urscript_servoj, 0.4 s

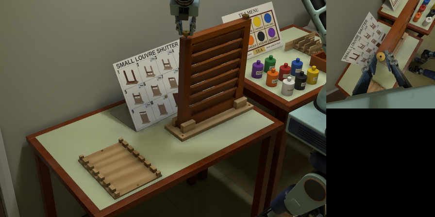R joints -28 28 23 76 -43 84 -78, 526 266 472, 38 -38 -84, -71 -70 0, 27. Torso joints 387. Base. Camera -685 1302 1169, 66 -51 -55, -61 -80 1
servoj([-0.4896, 0.4857, 0.4073, 1.3237, -0.7541, 1.4621, -1.3686])
rq_move(205)
set_torso([0.387])
set_base([0.000, 0.000, 0.0000])

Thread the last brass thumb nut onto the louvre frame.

servoj([-0.4610, 0.4883, 0.3994, 1.3401, -0.7535, 1.4262, -1.3852])
rq_move(216)
